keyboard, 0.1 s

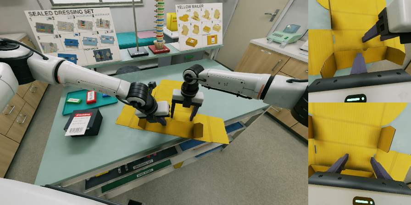R 147 484 368, 0 100 1, 98 0 -20, 90. L 48 464 317, 38 90 22, 92 -34 -18, 0. Base. Camera 498, 0 71 70, 100 0 0

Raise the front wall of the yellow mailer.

L> a3 r9 s11
